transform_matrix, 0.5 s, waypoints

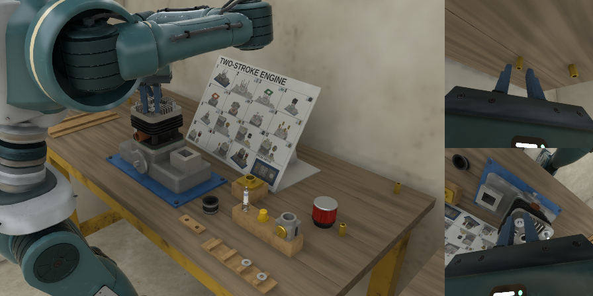R 308 29 218, -1 0 -100, -71 70 0, 19. L 614 471 58, 42 21 -88, -46 89 -1, 29. Base. Camera -236 -821 619, 61 65 -46, 73 -68 0
right matrix: -0.700 -0.714 -0.008 0.308 -0.714 0.700 -0.002 0.029 0.007 0.005 -1.000 0.218; gripper: 0.019
left matrix: -0.784 -0.455 0.423 0.614 -0.404 0.890 0.210 0.471 -0.472 -0.007 -0.882 0.058; gripper: 0.029
base: 0.000 0.000 0.000

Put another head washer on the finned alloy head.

right matrix: -0.700 -0.714 -0.008 0.308 -0.714 0.700 -0.001 0.029 0.006 0.005 -1.000 0.207; gripper: 0.000
left matrix: -0.784 -0.455 0.422 0.614 -0.404 0.890 0.210 0.471 -0.472 -0.007 -0.882 0.058
